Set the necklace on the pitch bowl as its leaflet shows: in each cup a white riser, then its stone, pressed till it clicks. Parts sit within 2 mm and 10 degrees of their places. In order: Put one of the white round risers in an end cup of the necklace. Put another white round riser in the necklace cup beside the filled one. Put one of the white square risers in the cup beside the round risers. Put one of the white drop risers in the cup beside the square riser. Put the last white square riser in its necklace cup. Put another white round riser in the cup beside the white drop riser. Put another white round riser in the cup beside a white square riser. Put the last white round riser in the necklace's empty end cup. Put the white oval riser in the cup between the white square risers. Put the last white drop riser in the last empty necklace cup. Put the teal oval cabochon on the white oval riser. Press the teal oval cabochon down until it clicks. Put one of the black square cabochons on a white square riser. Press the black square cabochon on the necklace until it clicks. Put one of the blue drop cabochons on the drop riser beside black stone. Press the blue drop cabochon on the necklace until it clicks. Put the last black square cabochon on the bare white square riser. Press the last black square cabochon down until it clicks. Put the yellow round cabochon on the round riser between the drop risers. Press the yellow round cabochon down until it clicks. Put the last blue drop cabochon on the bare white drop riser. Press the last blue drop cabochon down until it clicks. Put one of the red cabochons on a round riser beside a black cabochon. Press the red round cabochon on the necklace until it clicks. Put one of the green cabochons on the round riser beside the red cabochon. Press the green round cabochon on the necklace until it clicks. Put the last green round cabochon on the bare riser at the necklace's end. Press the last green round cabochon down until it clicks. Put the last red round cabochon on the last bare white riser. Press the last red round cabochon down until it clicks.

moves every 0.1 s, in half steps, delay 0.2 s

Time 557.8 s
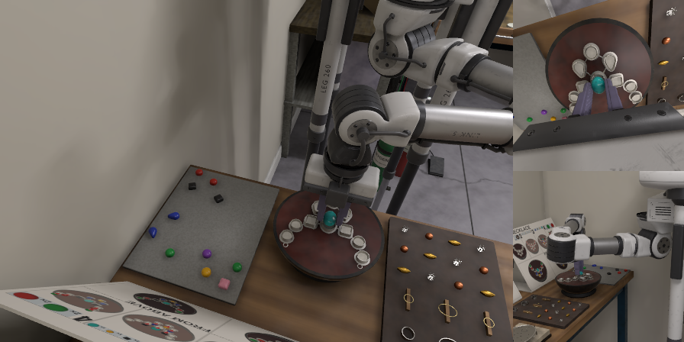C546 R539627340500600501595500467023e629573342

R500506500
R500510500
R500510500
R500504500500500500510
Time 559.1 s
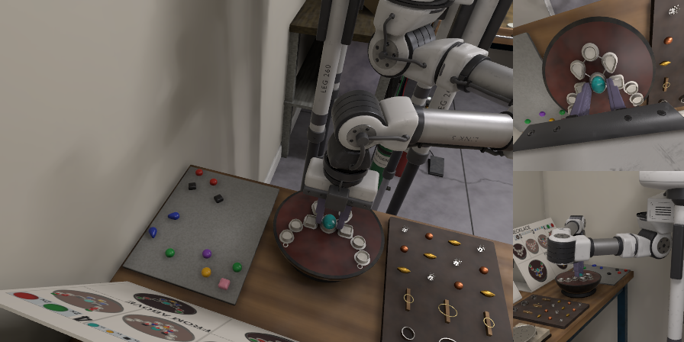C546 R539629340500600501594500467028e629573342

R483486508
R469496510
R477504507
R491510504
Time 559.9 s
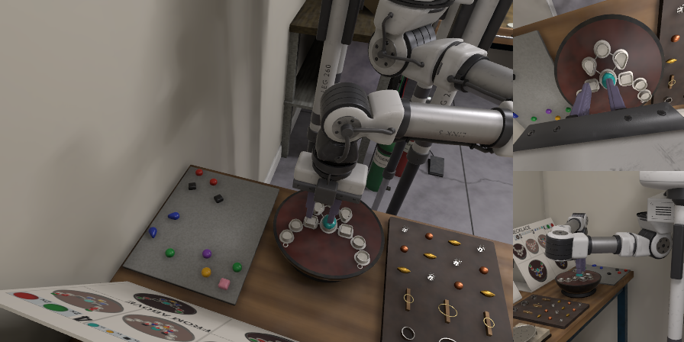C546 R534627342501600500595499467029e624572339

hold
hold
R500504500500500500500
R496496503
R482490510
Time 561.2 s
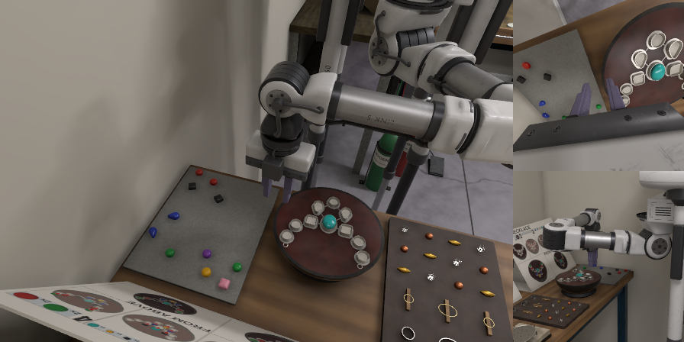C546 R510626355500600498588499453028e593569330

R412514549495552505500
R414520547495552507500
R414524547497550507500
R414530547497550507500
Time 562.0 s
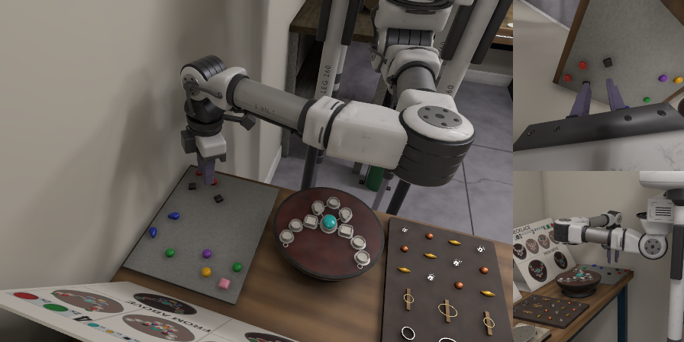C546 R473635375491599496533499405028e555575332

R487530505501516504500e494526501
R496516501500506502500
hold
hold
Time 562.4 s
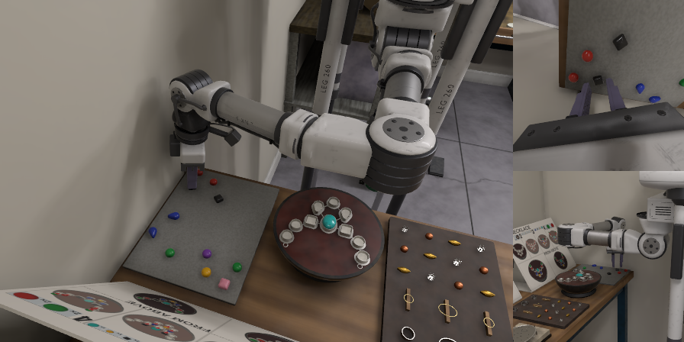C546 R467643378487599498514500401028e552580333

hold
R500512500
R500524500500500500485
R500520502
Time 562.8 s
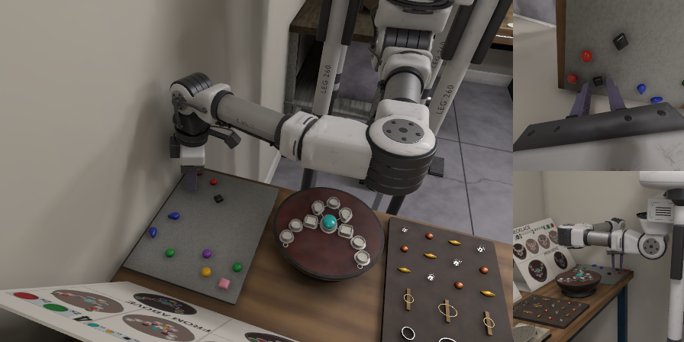C546 R467644378487599498514500401028e552580333

hold
R500500500
hold
hold
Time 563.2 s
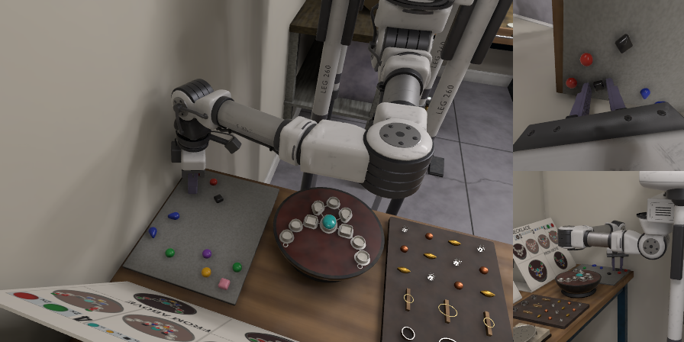C546 R467646378487599498514500401018e552581333

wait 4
R509478496500494500500
R522456489500488500500
R546442474500478500500
R570442461500470500500
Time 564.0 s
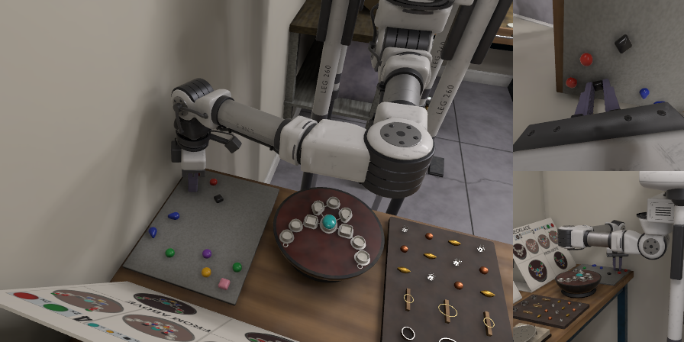C546 R469643377487599497517499401017e554579332

R582448454500466500500
R586456453500466500500e597482486
R590462453502464498500
R592466450502464498500
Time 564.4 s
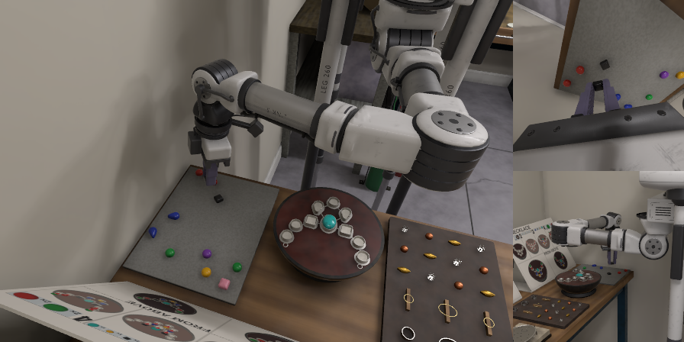C546 R484632369487599494538499407017e573573329

R593470448500466498500
R593474448500466500500
R594478450500464500500
R594482450500464498500
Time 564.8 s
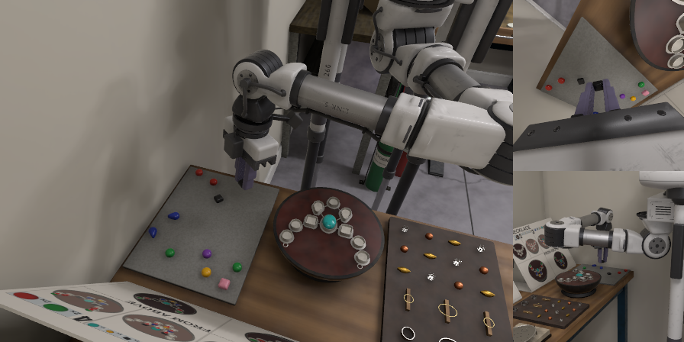C546 R503624359489599491560500420017e596569330

R595486448500466498500
R595490448500466498500
R595496448500464500500e604510548
R594504450500464500500e595514552
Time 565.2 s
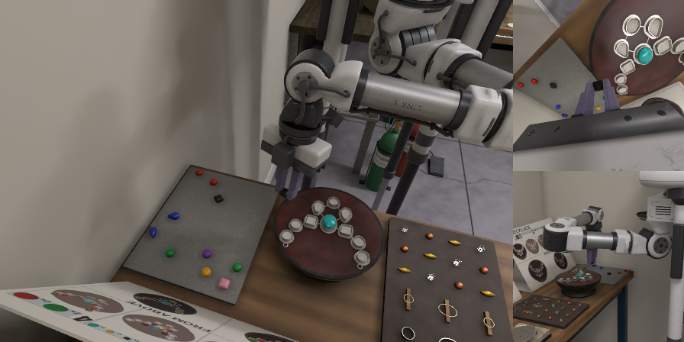C546 R523621348492599489579500438017e619568337

R582516454500468500500e575520548
R566526464500472498500e555516538
R540530477500480498500
R518526490500488500500
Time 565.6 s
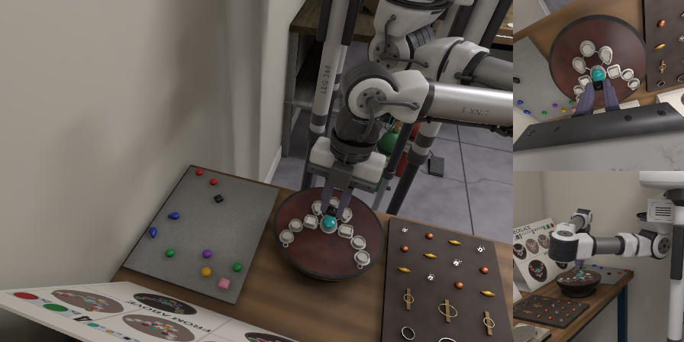C546 R544624337495599487593500462017e636572347

R505516497
hold
hold
hold
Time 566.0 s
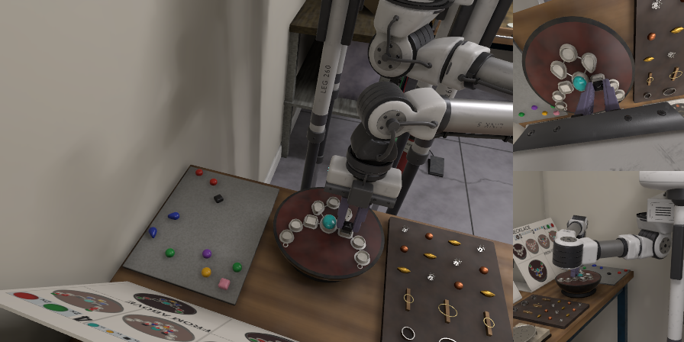C546 R546627336496599487594500467017e638574349

R500504500
R500510500
hold
R500504500500500500510
R500500500500500498505
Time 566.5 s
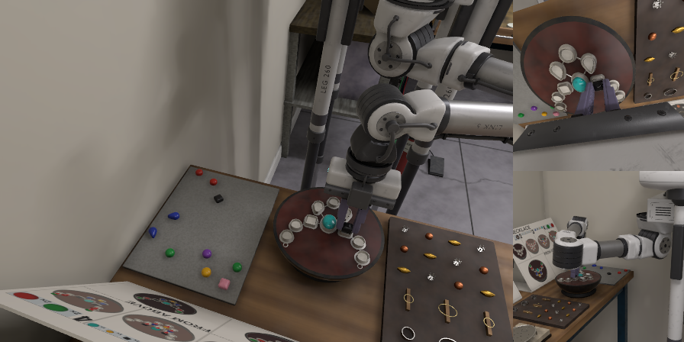C546 R546628336496599487594500467017e638574349

hold
hold
hold
hold
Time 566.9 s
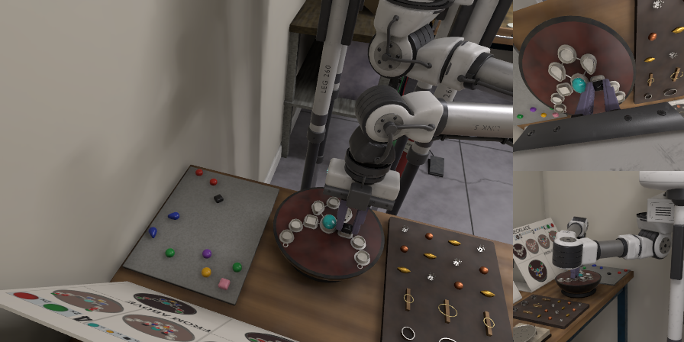C546 R546628336497599487594499467025e638574349

hold
hold
R500492500508500498500
R498486500516500497500
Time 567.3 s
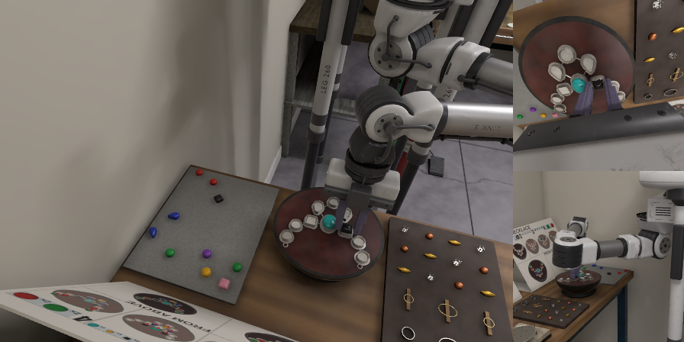C546 R546628336497599487594499467022e638574349

R485486505517500494500
R473494510517500494500
R479504506
R493512504504500499500
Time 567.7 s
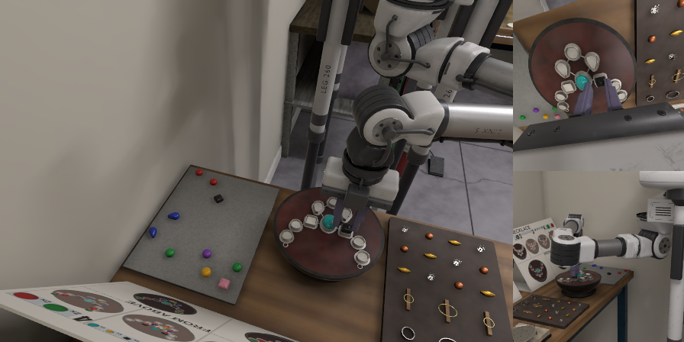C546 R543626337500600499594500467022e633573345

R500514500
R500514500
R500516500
hold
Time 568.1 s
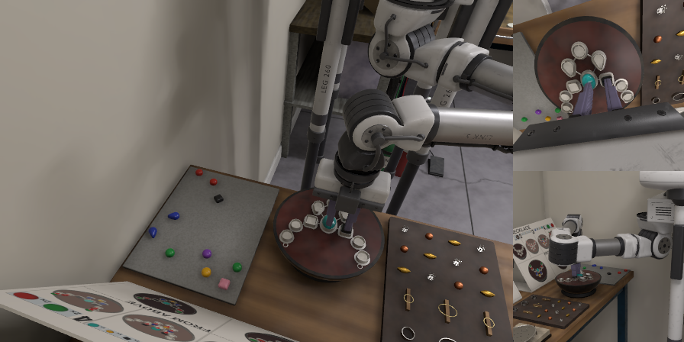C546 R542627337501600500594500467022e632573344

hold
R500504500
R496496501
R477488505498504500500
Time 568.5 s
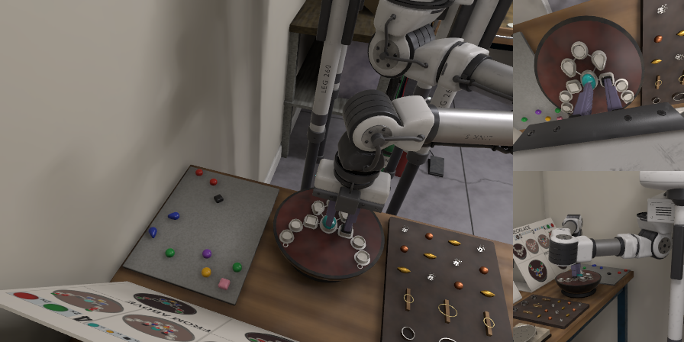C546 R542627337500600500594500467022e632574344

R453484512496512501505
R424488520496522501500
R403496524496530501500
R393502524496534503500
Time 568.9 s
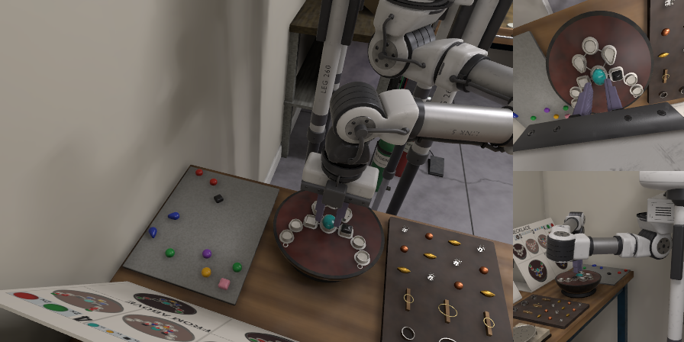C546 R533625340500600499591499459026e623571339

R393504526496536503500
R393506526497536505500
R393510526495534505500
R393514526495534505500
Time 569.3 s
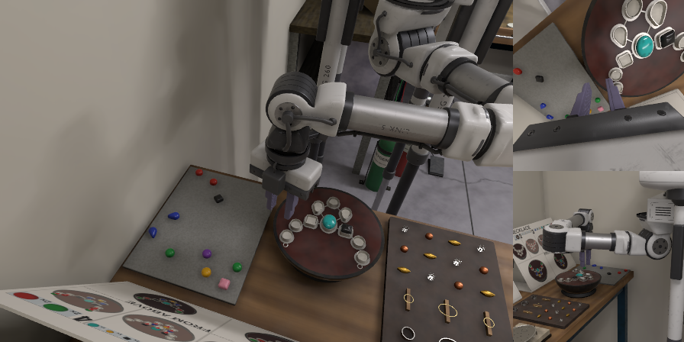C546 R510626345498600497577499437027e600571331

R395516526497536505500e398514493
R395518524497536505500e400518498
R395522526497534505500e401518504
R397528525497534505500
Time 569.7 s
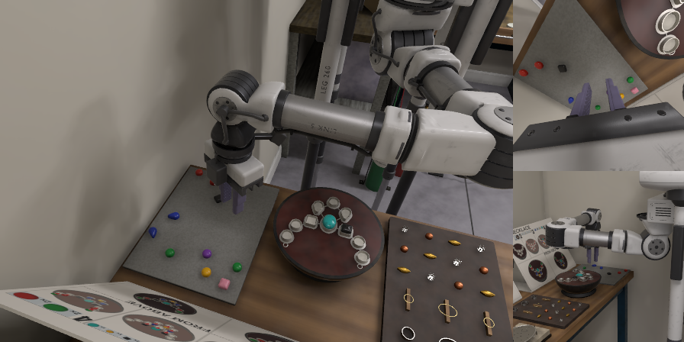C546 R487629350494600495558499419027e577573328

R403536524497534507500
R416542517497532507500
R435548513499530504500
R461542508499520504500
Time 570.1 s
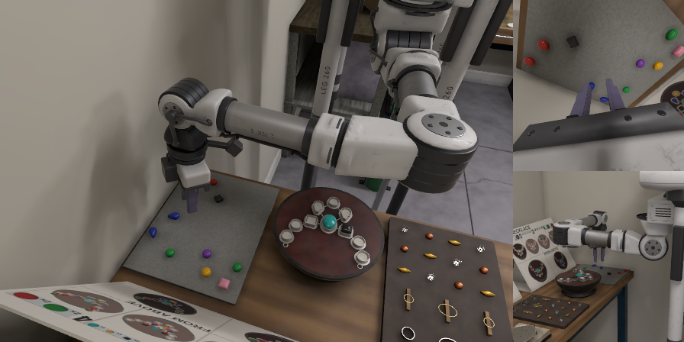C546 R467636355490599495537499407027e559577331

R484532503499510504500
R496516501498504502500
R500504500500502500500
hold
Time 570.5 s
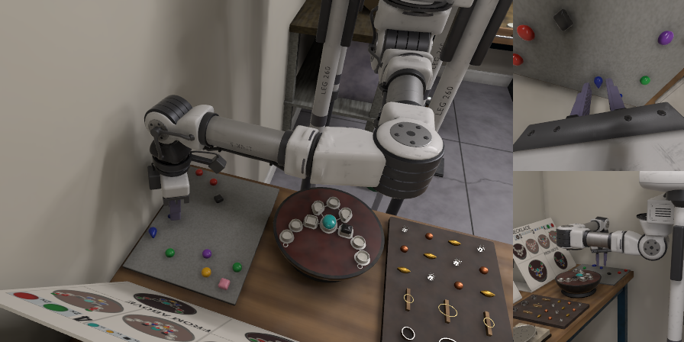C546 R461643356487599496527499404027e555581332

hold
R500512498
R500524498500502500485
R500520500
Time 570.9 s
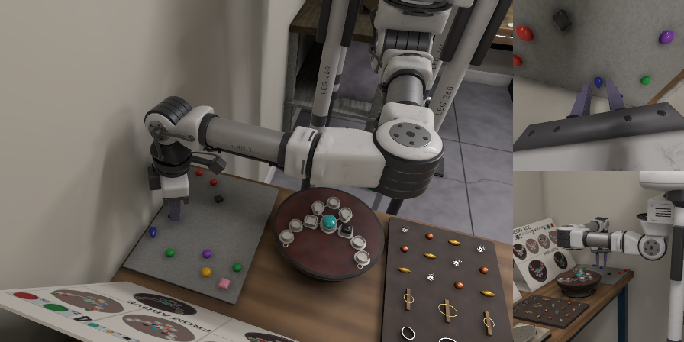C546 R461644356488599496527500404027e555581332

hold
hold
R500500500
hold
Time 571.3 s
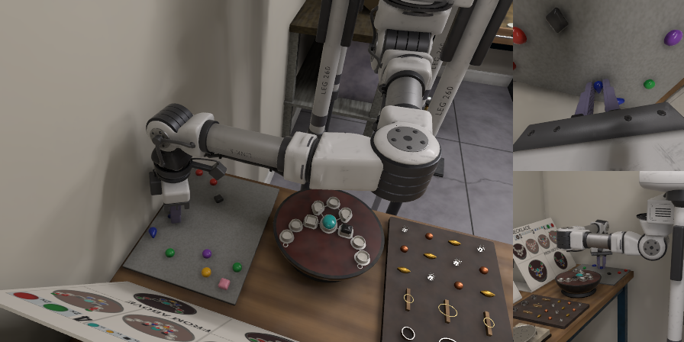C546 R461647356488599496526500403017e555583332

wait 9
R510480498500494500500
R524458497500488500500
R552448493500478500500
R576450490500468500500e570478483
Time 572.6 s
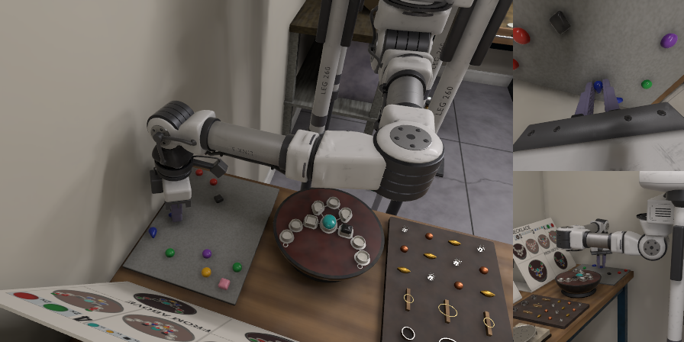C546 R463642356488599496530499405017e557580331

R592454489500464500500
R596462488502462498500
R598472488502462498500
R600474487502462498500
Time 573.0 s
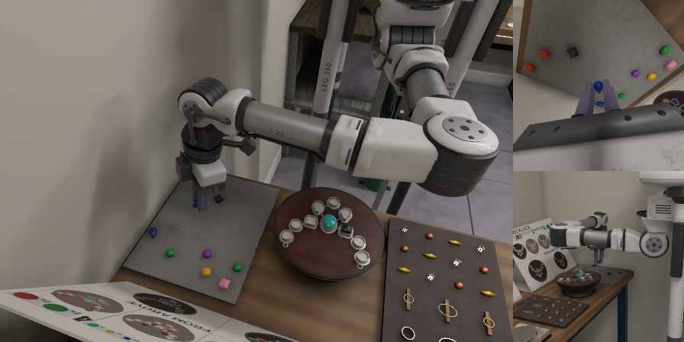C546 R481632354489599492553499415017e573575328

R601478487500464500500
R604480489500464500500
R604484489500462500500
R601486487502462498500
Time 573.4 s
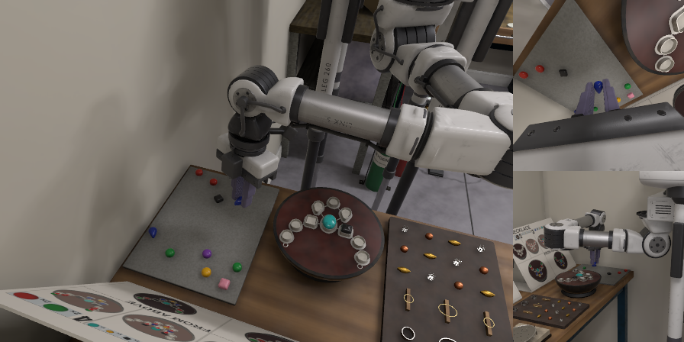C546 R503627351491599490574500432017e594571329

R601488487502462498500e600500528
R603490487500462498500
R603494487500464500500
R601496487502464500500
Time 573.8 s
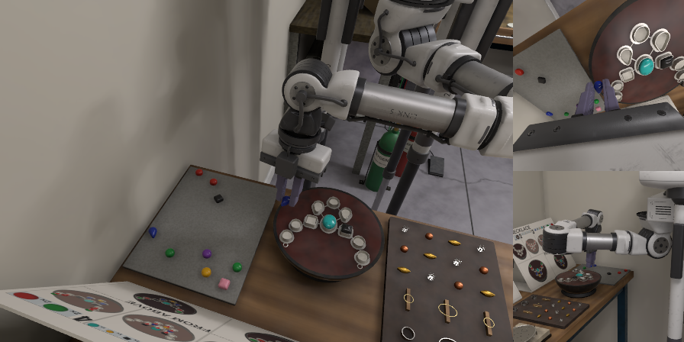C546 R525625349494599488590499455017e616571335

R592504489502466498500
R578510490500468498500
R552514493500478498500
R528516496500488500500
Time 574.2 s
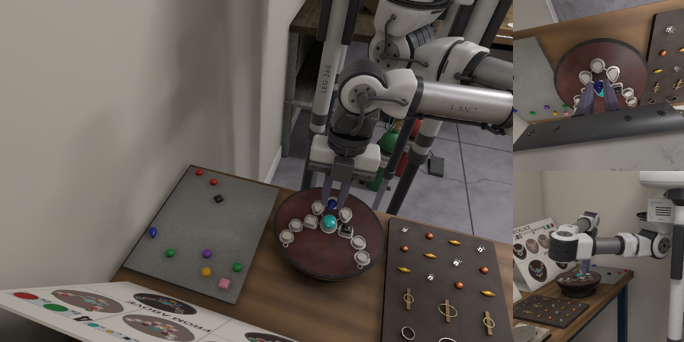C546 R544625347498599487598499479017e635571347

R512510498
hold
R500500500
hold
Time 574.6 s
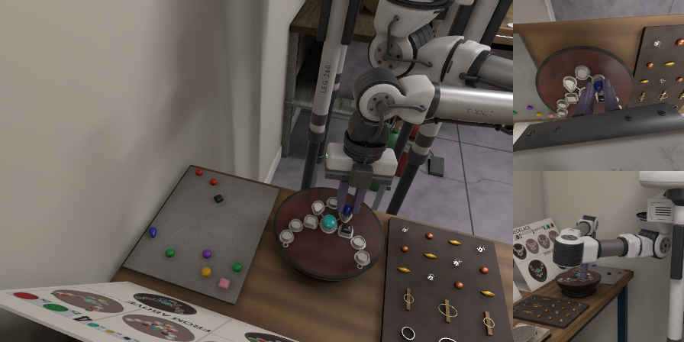C546 R548627346498599487599499484017e639572349

hold
R500506500
R500510500
hold
R500502500500500500510
R500500500500500500505
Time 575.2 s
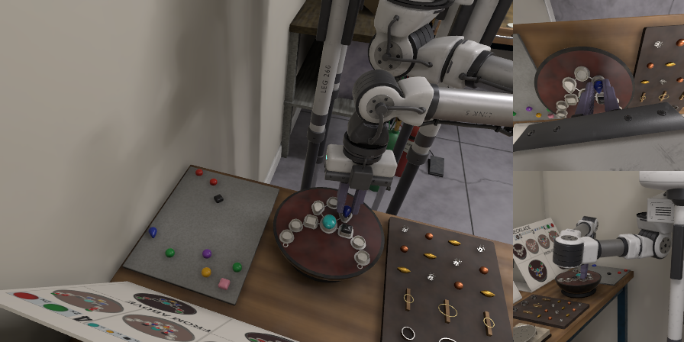C546 R548628346498599487599499484017e639573349

hold
hold
hold
hold
hold
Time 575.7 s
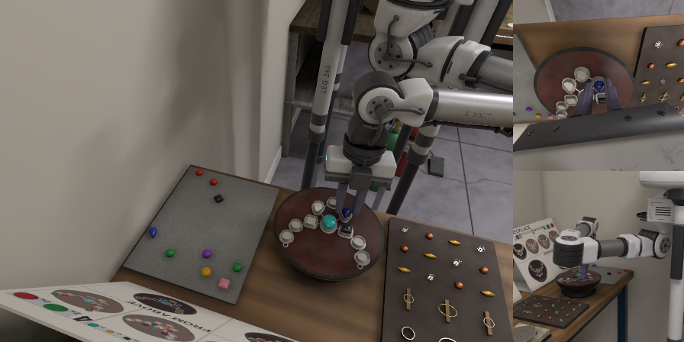C546 R548628346498599487599499484022e639573349

hold
R500492500508500498500
R498484500516500497500
R484486499518500498500
R471496498516500499500
R477506499512500498500
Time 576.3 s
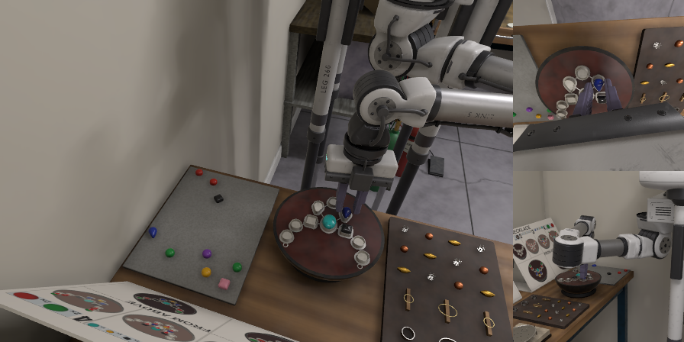C546 R547626346500600496599500484022e637572348

R492512500
R500512500
R500514500
R500516500
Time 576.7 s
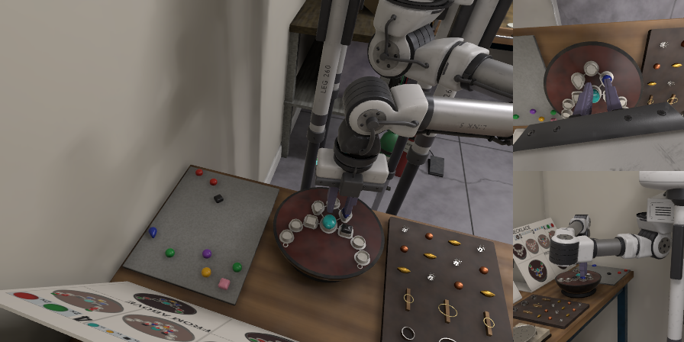C546 R544627346501600501599499484022e633573345

hold
hold
R500504500
R496496501
R479488508500496500500
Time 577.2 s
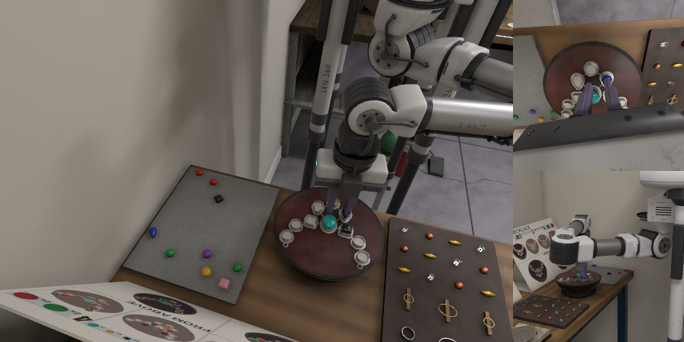C546 R544627346501600500599499484022e633573345

R459484517500490500506
R434488526498482500500
R415496532500474500500
R405504536500470502500
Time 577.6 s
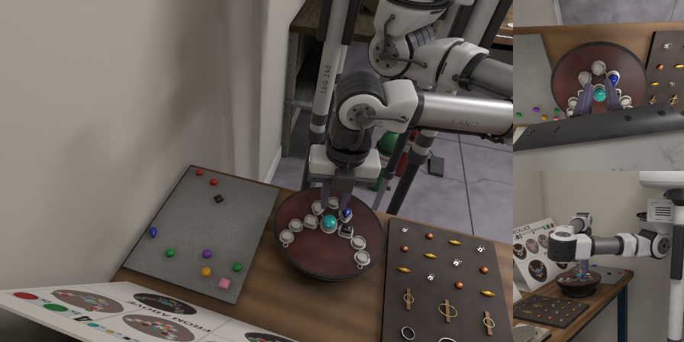C546 R538625348502600500599499490022e624570340

R405508536500470502500e394496463
R406510538500470502500e392500469
R406514538500470500500
R407520536500470500500
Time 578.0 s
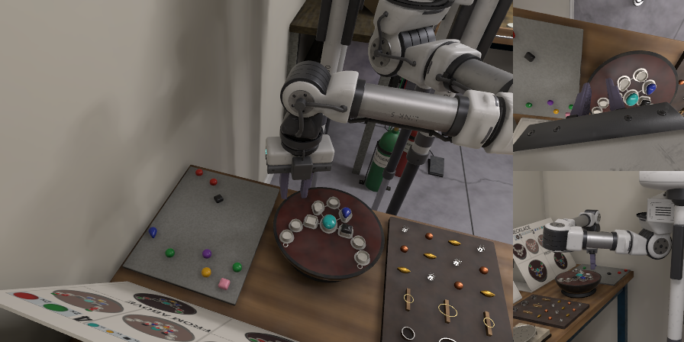C546 R518626356501600500599499511028e601568331

R409526535500470502500
R411532533498470502500
R415538532498472502500
R430546527500474502500
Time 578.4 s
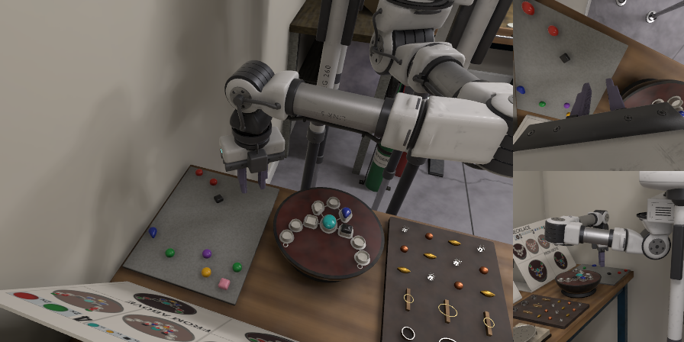C546 R498631363501600501594498533028e578568329

R449550521500476502500
R469542510500482502500
R487528505500490500500
R498514500
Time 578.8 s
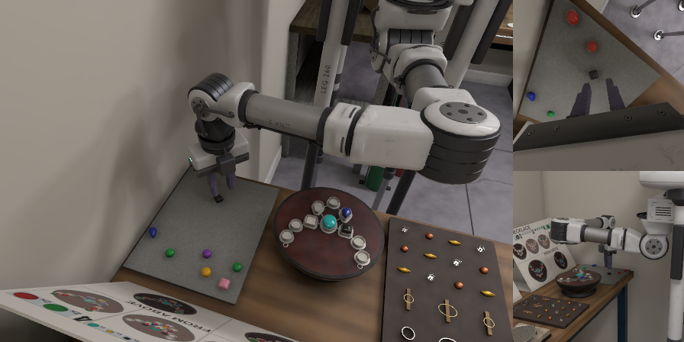C546 R484640368501600500586499550028e564573330

hold
hold
R500500500
R500502500
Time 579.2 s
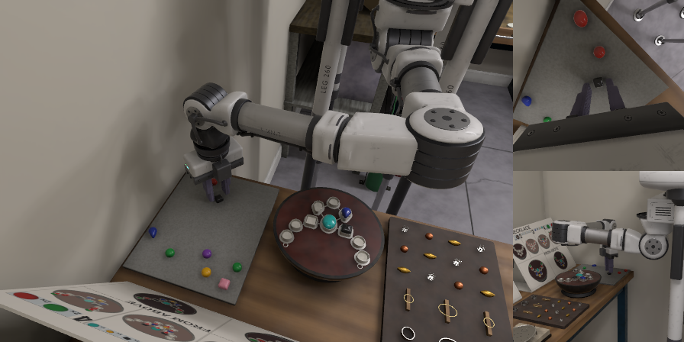C546 R484643368501600500585499553028e564573330

R500514500
R500522500
R500518500
hold
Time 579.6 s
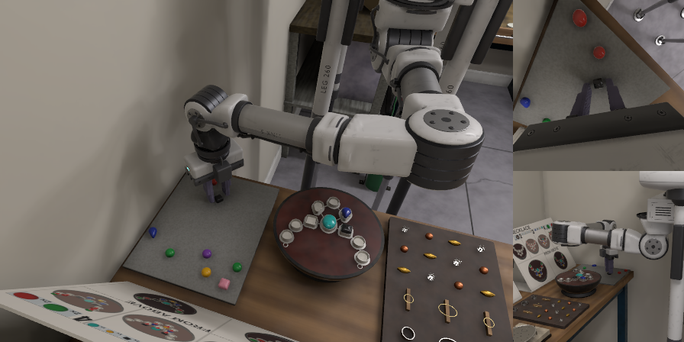C546 R484646368501600500585499553028e564575330

hold
R500500500500500500486
hold
hold
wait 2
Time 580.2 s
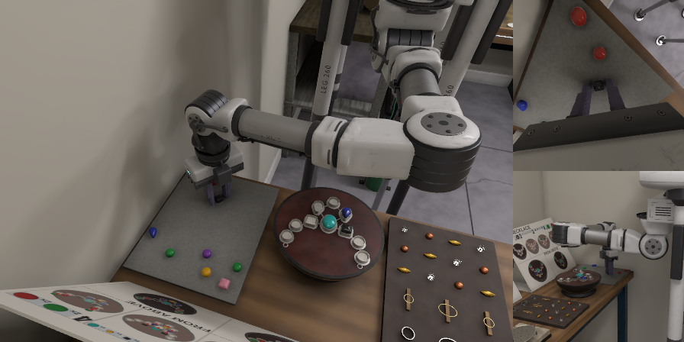C546 R484647368501600500585499553028e564575330

hold
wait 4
R507478496500496500500
R516456490500488500500
R540442475500478500500
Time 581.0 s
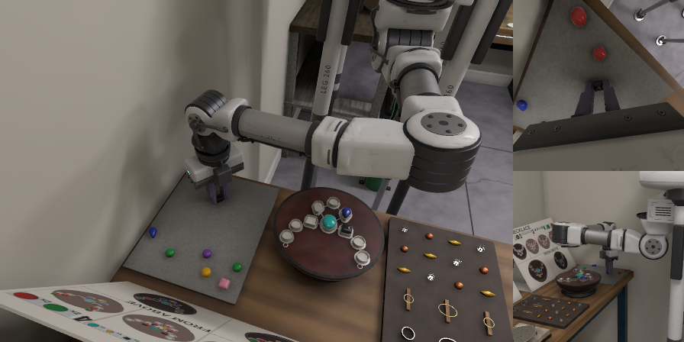C546 R484646368501600500585499553018e564574330

R562440463500470500500e576472494
R577448456500468500500e593476497
R582458452500466500500e600480502
R586468450502466498500
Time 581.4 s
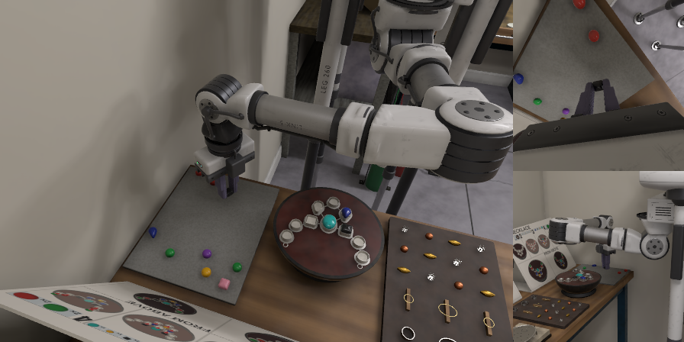C546 R494634363501600500574500567018e579568329

R587474447502466498500
R589480447500466500500
R589486449500466500500
R580494455500468498500
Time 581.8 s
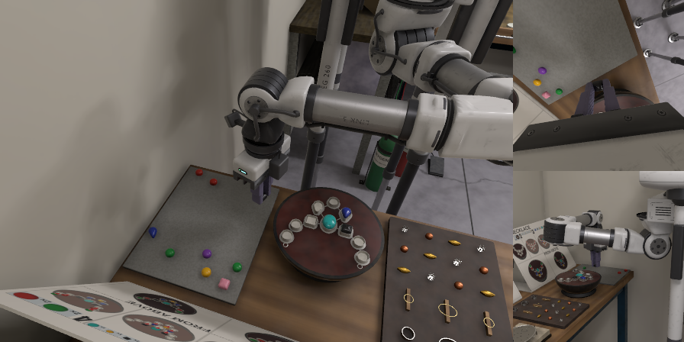C546 R512627352501600501555499583018e603565332

R567500459500472498500
R547506472500482498500
R527510484500490500500
R511508494
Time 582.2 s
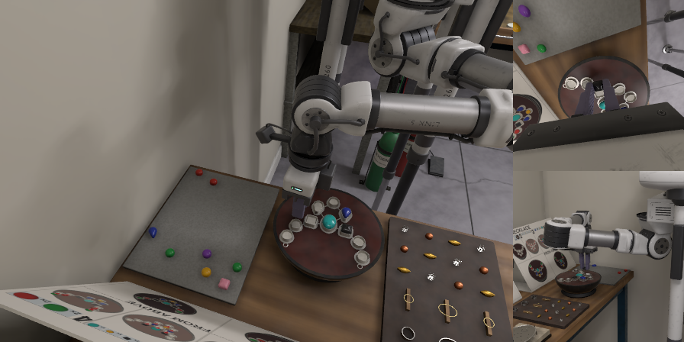C546 R529626342501600501535499594018e619565338

R504502497
hold
hold
R500506500
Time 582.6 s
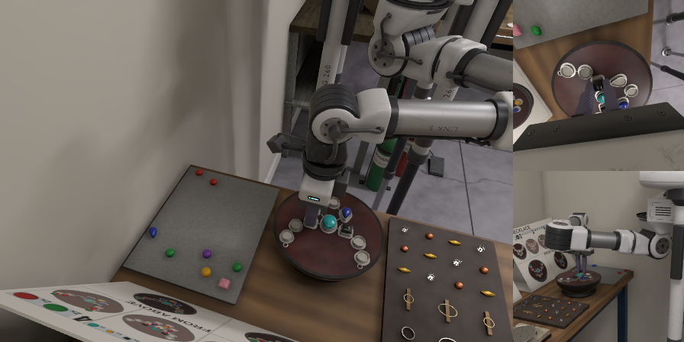C546 R531627341501600501533499594018e620565338

R500510500
R500508500
R500504500500500500510
R500502500500500500505
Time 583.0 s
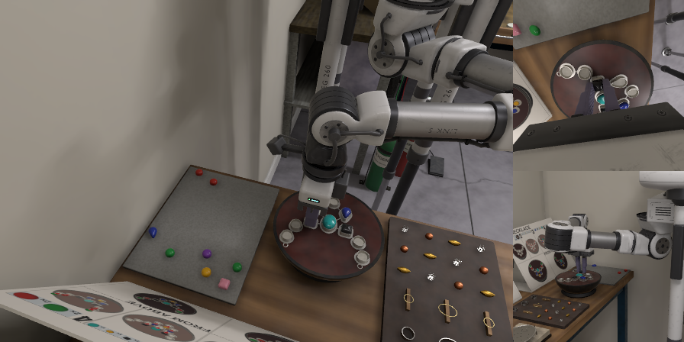C546 R531629341501600501533499594018e620566338

hold
hold
hold
hold
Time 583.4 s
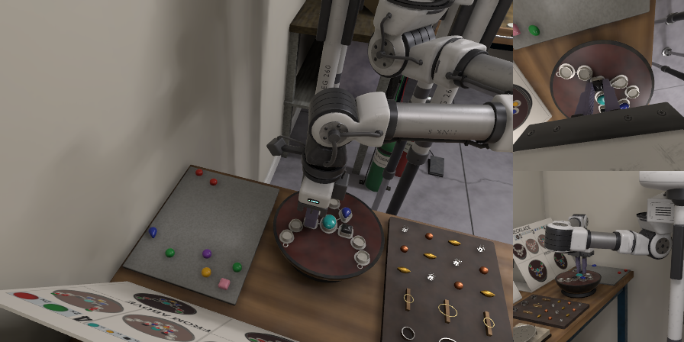C546 R531629341501600501533499594022e620566338

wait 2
R500490500
R500482498
R495484485
R491494475
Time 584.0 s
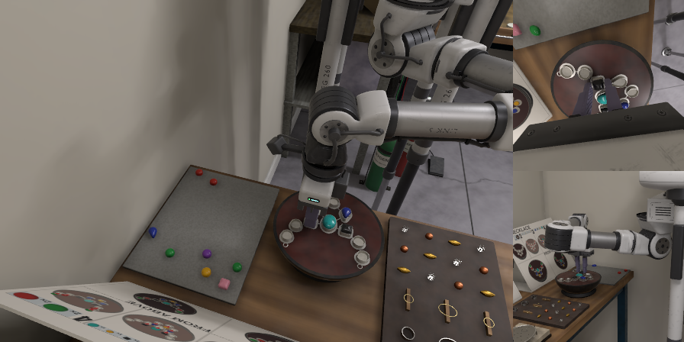C546 R531627341501600501533499594023e620565338

R492506481
R498512492
R500512498
R500514500
